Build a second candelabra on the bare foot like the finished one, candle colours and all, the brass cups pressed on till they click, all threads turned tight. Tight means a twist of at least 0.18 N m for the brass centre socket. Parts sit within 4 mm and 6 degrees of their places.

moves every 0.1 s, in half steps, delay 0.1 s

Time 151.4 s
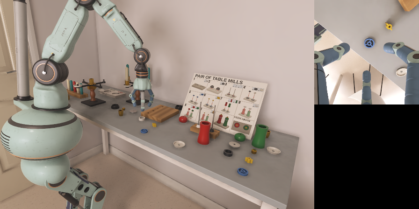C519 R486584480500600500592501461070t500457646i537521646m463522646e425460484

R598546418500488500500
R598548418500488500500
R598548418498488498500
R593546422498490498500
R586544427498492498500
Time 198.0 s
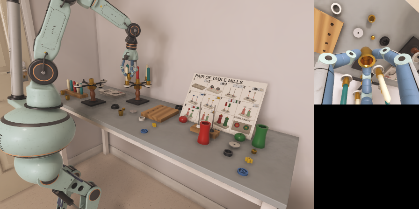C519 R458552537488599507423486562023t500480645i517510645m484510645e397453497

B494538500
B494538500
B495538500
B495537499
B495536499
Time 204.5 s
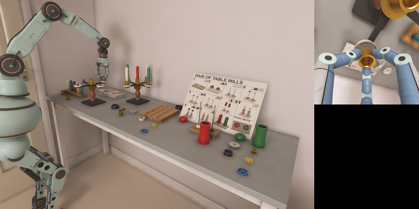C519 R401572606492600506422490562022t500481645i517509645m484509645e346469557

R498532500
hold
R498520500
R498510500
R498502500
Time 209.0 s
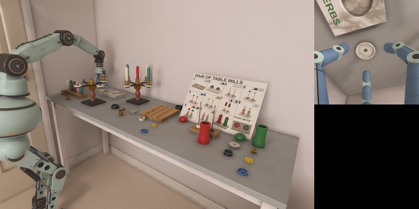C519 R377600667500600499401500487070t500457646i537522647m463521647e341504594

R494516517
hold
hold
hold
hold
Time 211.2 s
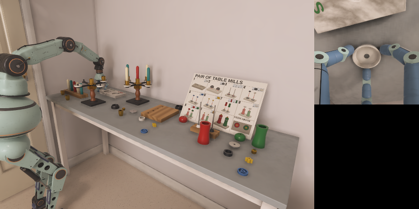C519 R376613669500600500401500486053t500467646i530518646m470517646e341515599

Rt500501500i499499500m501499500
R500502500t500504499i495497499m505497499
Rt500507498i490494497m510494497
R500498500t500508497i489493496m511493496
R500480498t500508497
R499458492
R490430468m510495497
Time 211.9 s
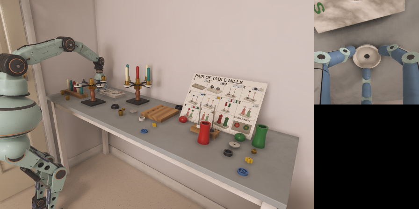C519 R376612669500600500401500486048t500468646i528516646m472516646e341514598

R483410443
R477406418
R471412399500502500500
R468418391
R467424387498504502500
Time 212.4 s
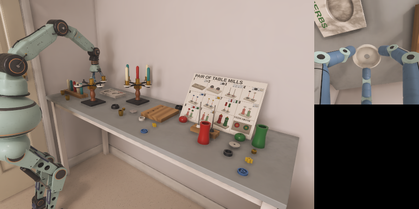C519 R371590652501600501401501486048t500469646i528516646m472516646e336485585

R469432381
R474440379
R476446380498502500500
R479454388
R483472415498502502500
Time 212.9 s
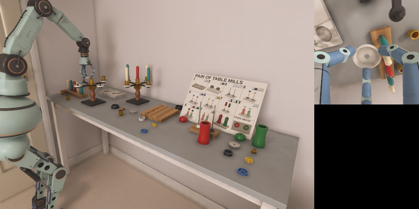C519 R363573621501600501401501489048t500469646i528516646m472516646e326461560

R490486442
R496496471
hold
hold
R500500502498500500500
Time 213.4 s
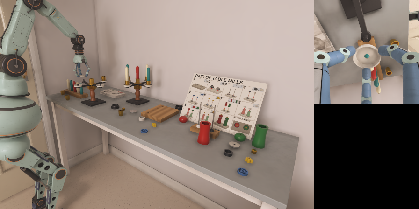C519 R360569607500600501401500489048t500469646i528516646m472516646e322455550

hold
R500500500
hold
R505500495
R510502489
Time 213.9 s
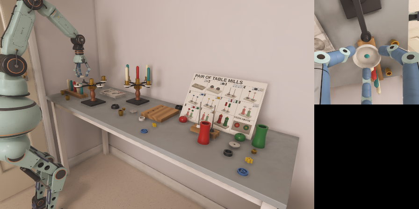C519 R360569607500600500401500489048t500469646i528516646m472516646e322455550

R515504482
R519506478502500500500
R517508480
R512510485
R507512493
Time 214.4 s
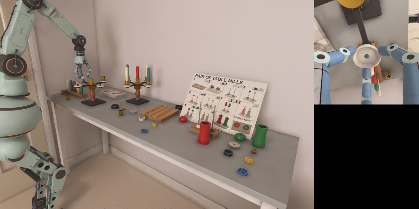C519 R364571603500600501401500490048t500469646i528516646m472516646e323455548

R502512498
R500512500
R500512500
R500514500
R500516500
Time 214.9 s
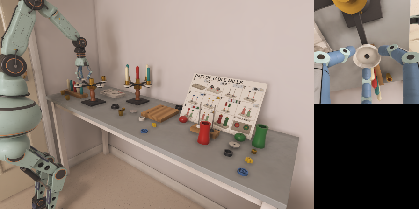C519 R365574602500600501401500489048t500469646i528516646m472516646e324455550

R500516500
R500512500
R500506500
Rm511495497
hold
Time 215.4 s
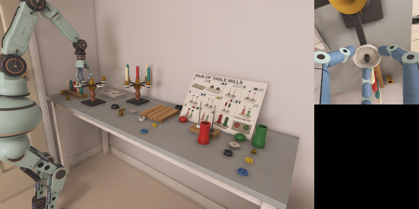C519 R365577602500600501401500490048t500469646i528516646m472516646e325456551

hold
Rt500504499i495497498m506497498
Rt500499500i499500500m500499500
Rt500498500i502501500m498501500
Rt500496500i503502500m496502500
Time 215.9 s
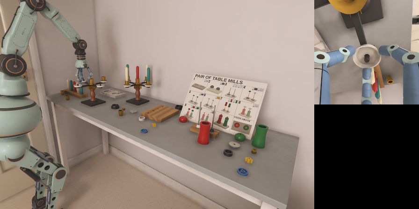C519 R365577602500600501401500490050t500467646i529517646m471516646e325456551

Ri503502500
Rt500497500i502501500
Rt500498500m499501500
Ri501500500
hold
Rt500499500
R500490500
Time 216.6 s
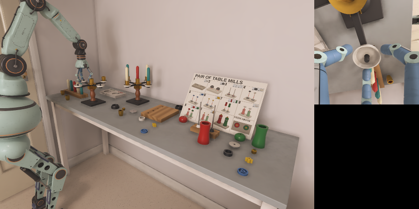C519 R365577602500600501401500490059t500463646i532519646m468518646e325456551

R500470500
R507450493
R520434485
R546432470500506500500
R577442450500512500500
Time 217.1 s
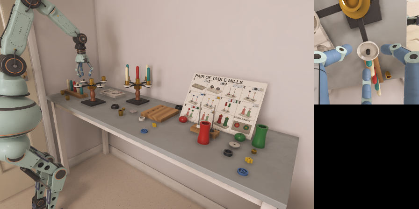C519 R368565600500600501401501490059t500462646i532519646m468519646e322454546

R600458435498518502500
R609472426498524500500
R611486422498526500500
R610500420498526500500
R606518417498526498500
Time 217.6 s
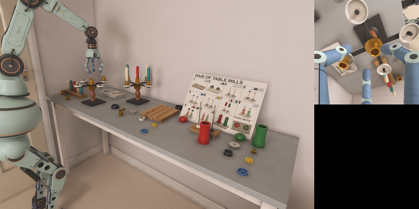C519 R395557581499600501400499509059t500462646i532519646m468519646e328454542

R602536415498528498500
R594552414498528498500
R588564417500528498500
R582572416500526498500
R578578416498526498500
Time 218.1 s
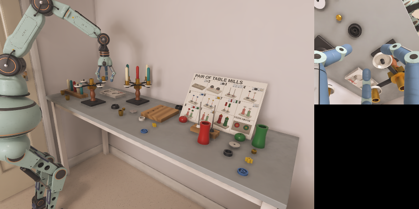C519 R420568559500600501406499534059t500462646i532519646m468519646e346462540

R573582419498526500500
R571586419498528500500
R567584420498526498500
R562580426498520498500
R551570438500514498500
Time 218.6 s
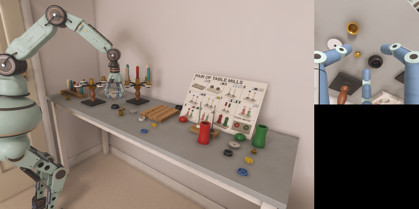C519 R439589537499600500417499555059t500462646i532519646m468519646e366477534

R536552456500508498500
R520532474
hold
hold
hold
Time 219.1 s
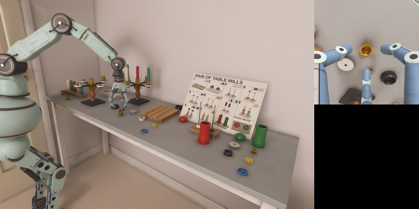C519 R446599528500600501420500559059t500462646i532519646m468519646e375487529

hold
R502514502t500504500i496498500m504498500
R501530504
R501540504t500504500m504498500
R500542502t500504500i496498500m504498500
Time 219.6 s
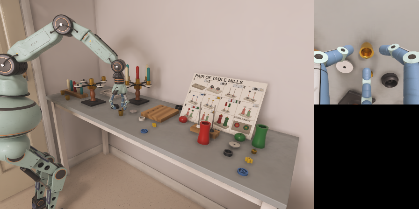C519 R446603529500600500419500559053t500465646i529517646m471517646e376488529

R500534500t500504500
R500522500t500505499i494496498m507496498
R500508500t500502500i499499500m501499500
Rt500507498i492495497m509495497
R500502500t500499501i502501501m499501501
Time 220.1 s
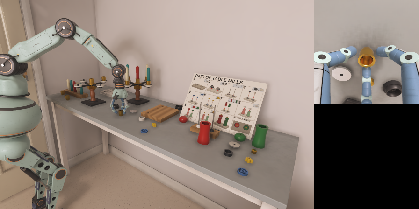C519 R446609529500600500419500559041t500471646i525514645m476514646e379492529

Rm497502501
Rm495503502
Ri502501501
Rt500505500i497498500m504498500
Ri496498500
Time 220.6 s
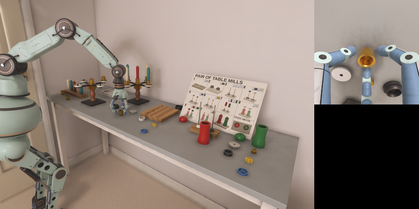C519 R446610529500600500419500559044t500470647i526515646m474515647e379492529

Rt500505500m504497500
Rt500505500i496498500m504497500
Rt500505500i496498500m504497500
Rt500505500m504498500
Rt500500499i496498500m504498500
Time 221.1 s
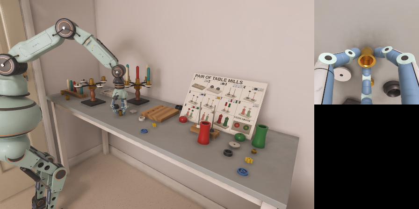C519 R446610529500600500419500559029t500478647i520512646m481511647e379492529

Rt500507497i493496497m508496496
Rt500521489i476486485m524486484
Rt500533480i463479470m537479469
R500488500t500535477i460477464m539477464
R500468502m538476465
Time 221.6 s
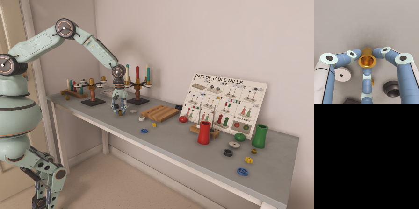C519 R446609529500600500419500559023t500482645i518510645m485511645e379492529

R493438505t500533478i460478465
R484406514m536475466
R468390526500502500500
R450388542
R432398557
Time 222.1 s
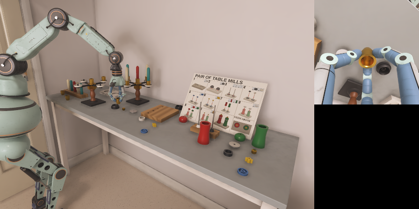C519 R441588533501600501420500560023t500482645i519510645m485511645e370480531

R420412568500502502500
R414424573
R409428579
R409432581
R409436581500502502500
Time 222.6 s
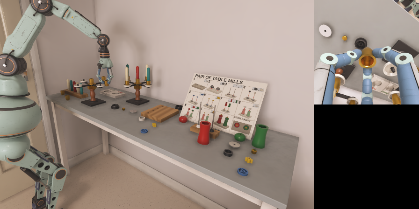C519 R419566552501600500421501561023t500482645i518510645m485510645e347462537

R404446584
R401458590502502500500i459479465m536475466
R400472596
R402490598
R404506600
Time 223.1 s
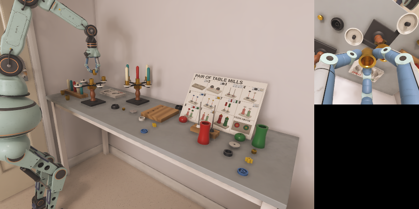C519 R393555576501600500422501562023t500482645i518510645m485510645e326453539

R406518602502502502500
R410528599
R415534592
R431536576
R455534550
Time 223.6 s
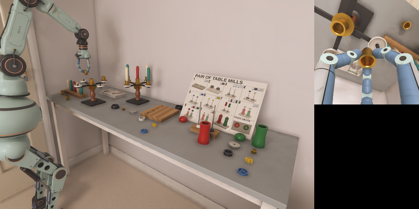C519 R370561601501600500422501563023t500482645i518510645m484510645e321453544

R476526527
R490514511
R498504502
hold
hold
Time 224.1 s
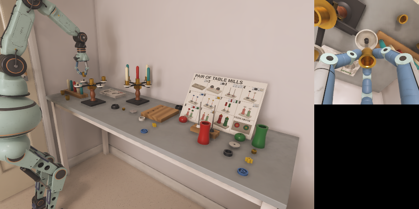C519 R365565606500600500422500563023t500482645i518510645m484510645e322454548

R501502494i460479464m536474466
R500504486498500500500
R498508482496500499500
R498514482496500499500
R499514490
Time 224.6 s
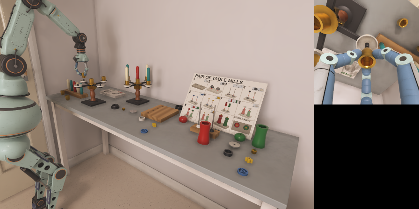C519 R365567603501600499422501563022t500481645i517511645m483509645e322454548

R501512496i462478466m538476465
R500512500
R500514500
R500514500
R500512500
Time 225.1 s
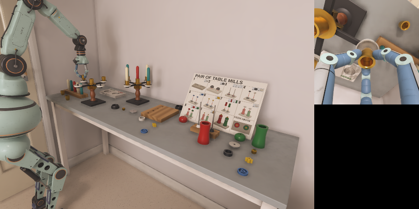C519 R365571602501600498422502563023t500481645i516511644m483508645e323455549

R500510500
R500508500
Ri463477467m539477465
hold
hold
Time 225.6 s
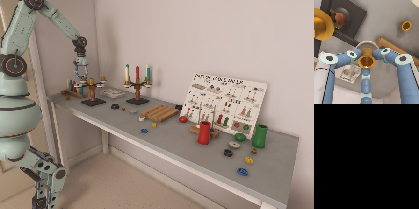C519 R365573602501600498422502563022t500481645i516511644m483509645e324456550

R500506500
R500510500
R500514500
R500518500
R500524500
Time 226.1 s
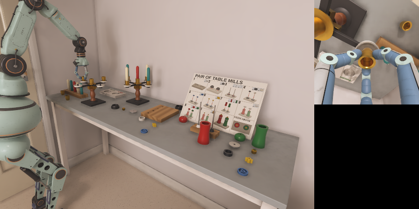C519 R365573602501600499422502563022t500482645i516511644m483509645e324456550

R500528498t500533477i463477467m540478464
R500530498
hold
R500522500
R500514500
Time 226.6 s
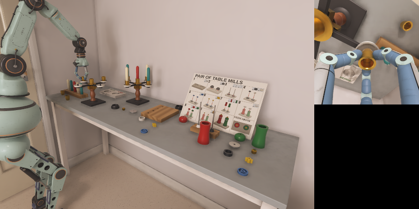C519 R365574602501600499422502563022t500482644i516512644m483509645e324456551

R500504498
R499498496
R499494496
R499492496
R498492498
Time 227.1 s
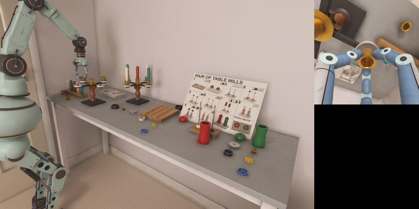C519 R365573602501600498422502563022t500482645i516511644m483509645e324455550

R500492500
R500492500
Rm539478465
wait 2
Rt500518491i478487487m523487486
Rt500501500i499500500m501500500
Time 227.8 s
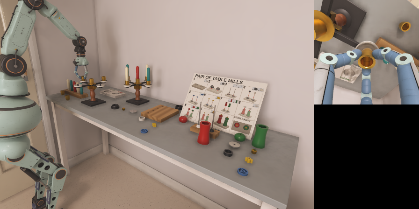C519 R365572602500600498422501563023t500481645i517511644m483509645e324455549

Rt500498500i501501500m499501500
Rt500497500i503502500m497502500
Rt500490499i509505500m491506500
Rt500486500i513507501m488508500
R500502500t500489500i510505501m490506500
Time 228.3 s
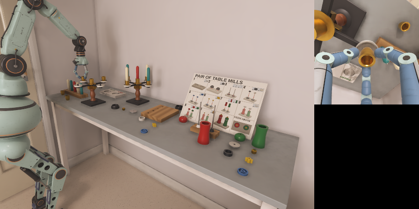C519 R365572602501600498422502563033t500476646i521513645m479512646e323455549

Rt500495501i505502501m495503501
hold
hold
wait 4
R500490500
R500474500
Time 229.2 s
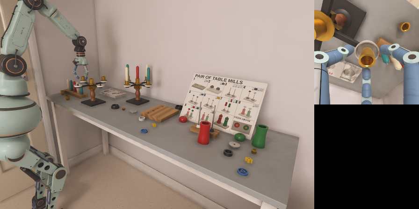C519 R365572602501600498422502563054t500465647i530518646m469518647e323455549

R496462499
R486458496
R467470492500502500500
R442494484
R424524482500504500500
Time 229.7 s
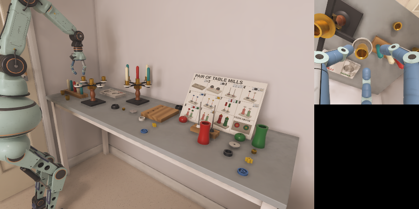C519 R360563600501600498423502564054t500465647i530518646m469518647e319452544

R417556485502506500500
R420582493502506502500
R431598501502506502500
R443602506502506502500
R449598507502506502500
